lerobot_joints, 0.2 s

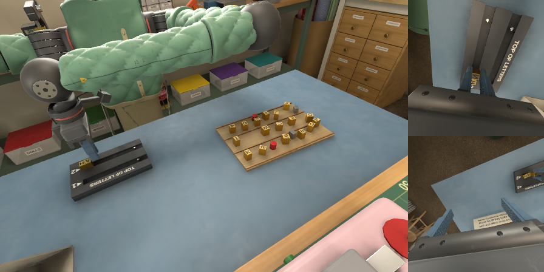R joints 114 67 -84 111 -71 112 -131, 632 -410 273, 0 0 -100, 0 100 0, 110. L joints 100 18 -91 108 99 -89 7, 635 -127 57, 0 0 -100, 99 12 0, 17. Torso joints 455. Camera 1119 37 442, -72 22 -66, 36 93 -8
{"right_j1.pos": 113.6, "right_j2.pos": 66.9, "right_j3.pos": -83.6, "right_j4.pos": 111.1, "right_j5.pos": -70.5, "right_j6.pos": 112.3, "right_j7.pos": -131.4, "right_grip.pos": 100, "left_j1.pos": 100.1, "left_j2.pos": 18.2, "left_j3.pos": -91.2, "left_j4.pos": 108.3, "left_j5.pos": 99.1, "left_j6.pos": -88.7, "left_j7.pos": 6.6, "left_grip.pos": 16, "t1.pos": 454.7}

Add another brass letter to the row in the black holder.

{"right_j1.pos": 113.6, "right_j2.pos": 66.9, "right_j3.pos": -83.6, "right_j4.pos": 111.1, "right_j5.pos": -70.5, "right_j6.pos": 112.3, "right_j7.pos": -131.4, "right_grip.pos": 100, "left_j1.pos": 99.5, "left_j2.pos": 18.2, "left_j3.pos": -91.6, "left_j4.pos": 108.5, "left_j5.pos": 98.4, "left_j6.pos": -88.3, "left_j7.pos": 6.8, "left_grip.pos": 9, "t1.pos": 454.8}
